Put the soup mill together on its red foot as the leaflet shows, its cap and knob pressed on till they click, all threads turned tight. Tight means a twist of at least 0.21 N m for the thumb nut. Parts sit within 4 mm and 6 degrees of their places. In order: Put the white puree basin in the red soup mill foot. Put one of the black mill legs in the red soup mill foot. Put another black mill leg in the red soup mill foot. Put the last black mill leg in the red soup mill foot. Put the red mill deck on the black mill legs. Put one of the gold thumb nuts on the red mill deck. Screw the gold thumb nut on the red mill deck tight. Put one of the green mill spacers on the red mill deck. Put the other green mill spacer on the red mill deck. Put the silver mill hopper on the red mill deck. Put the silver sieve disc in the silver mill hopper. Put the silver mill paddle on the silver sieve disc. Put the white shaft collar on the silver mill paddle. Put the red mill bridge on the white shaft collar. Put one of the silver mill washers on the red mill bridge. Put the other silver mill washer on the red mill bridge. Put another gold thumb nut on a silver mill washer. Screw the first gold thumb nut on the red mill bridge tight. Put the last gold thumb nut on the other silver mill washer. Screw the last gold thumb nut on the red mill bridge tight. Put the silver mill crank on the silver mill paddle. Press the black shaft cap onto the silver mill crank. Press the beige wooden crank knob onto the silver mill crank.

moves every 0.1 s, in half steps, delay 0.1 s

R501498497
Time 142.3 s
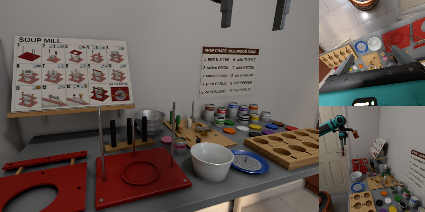C515 R546484347500600500402500481110

B504500500
B515499500
B530498500
B545497500
B555497500
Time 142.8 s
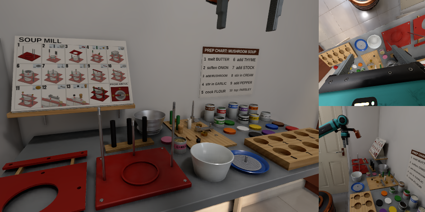C515 R545484357500600500402500481110

B561496500
B563496500
B560496500
B552497500
R500496494 B541498500
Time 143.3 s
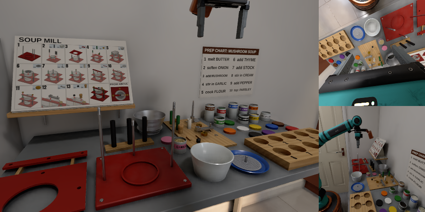C515 R541484388500600500402500481110

B526498500
B511499500
hold
hold
hold
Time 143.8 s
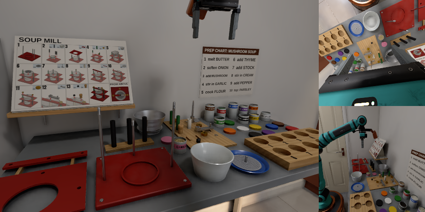C515 R540484393500600500402500481110

hold
hold
hold
R505518488501506502500
R512540479501512504500
R519572467502518508500
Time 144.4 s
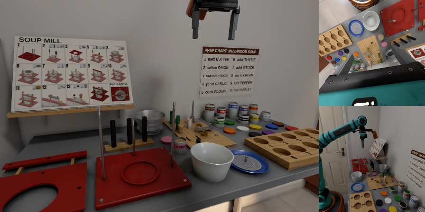C515 R540486393500600500401500483110

R523594459504522507460
R524612457505524509460
R524618457505526509460
R524618457503526510460
R524618457503526510466
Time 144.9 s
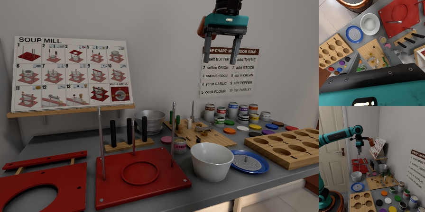C515 R545507385494600503400494500054

R522616456503524510500
R524616455503524510500
R524616457501524510500
R524618457500526508500
R524618457500526508500
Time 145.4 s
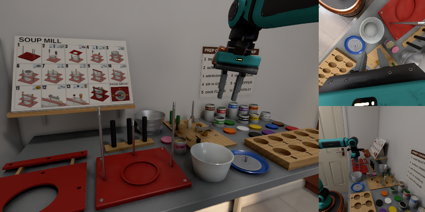C515 R550533376487599505403486518030

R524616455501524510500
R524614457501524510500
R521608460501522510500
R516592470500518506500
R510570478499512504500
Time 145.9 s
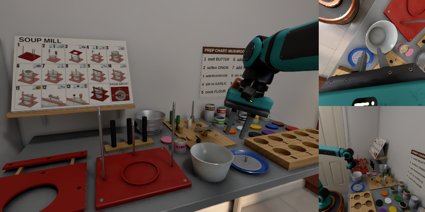C515 R555556368481598508408479534030

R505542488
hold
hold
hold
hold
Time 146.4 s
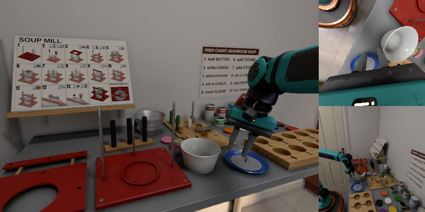C515 R556566366480598509411478539030

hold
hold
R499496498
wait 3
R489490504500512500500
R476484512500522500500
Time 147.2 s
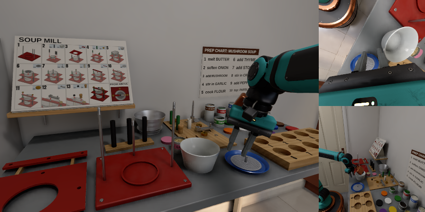C515 R556566366480598509411478540030

R460484521502536499500
R453492525502542499500
R457502524502538499500
R466510519501528502500
R480510510
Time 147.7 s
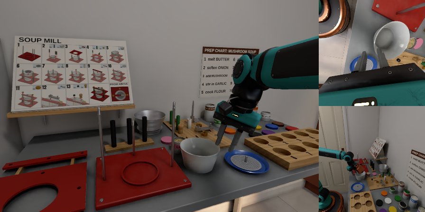C515 R548564370483598514423478560030

R490506503501506502500
hold
hold
hold
R497522503
R494544506
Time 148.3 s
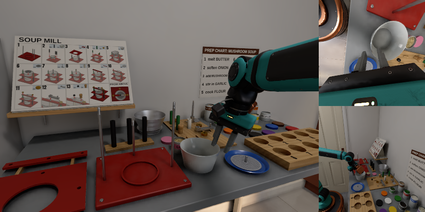C515 R546566371483597515426477564030

R490560507
R491558505
R493542504500500500500
R495530504
R498514501
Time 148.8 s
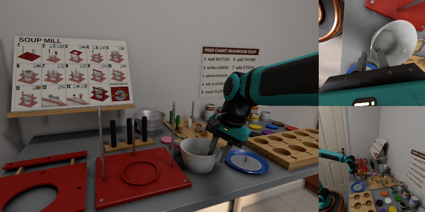C515 R544577373483597515426477564030

R499506498
hold
R499498498500500500470
hold
hold
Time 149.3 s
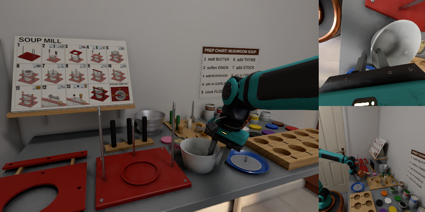C515 R544578373483597515426478564020

hold
hold
hold
R500472487500502500500
R498450473500504500500
R495444437502508499500
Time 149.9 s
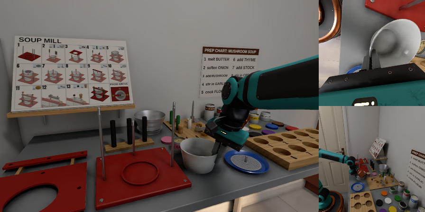C515 R544577372483598514427478564004

R490458400502512499500
R486476374500516500500
R484486367501516502500
R482490367499518503500
R476492369501518502500
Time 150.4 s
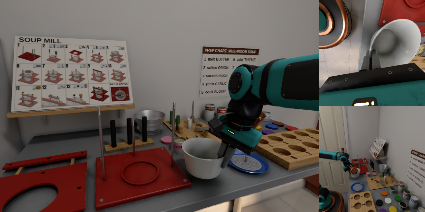C515 R542570350486598516433478571004

R462492386500520500500
R449490403500520500500
R430492436499522503500
R412490473499522503500
R397492507499520503500
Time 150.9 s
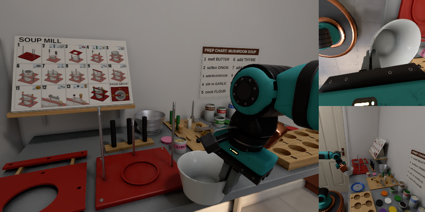C515 R532569329489598518445479581004

R390492538499518503500
R386492558501516504500
R387494573501516504500
R386494577501516502500
R390494578501516502500
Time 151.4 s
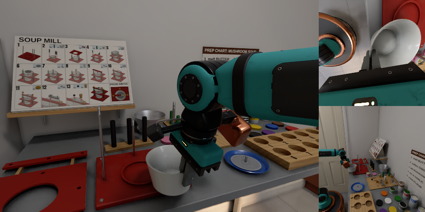C515 R511568337491598519456479587004

R399496571501514502500
R419502557503512501500
R444508541503508501500
R469506520
R488502508
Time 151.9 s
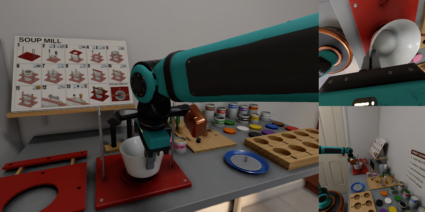C515 R491569351493598520465479591004

hold
hold
hold
R500500500503500501500
R501512502
R503526501503500503500
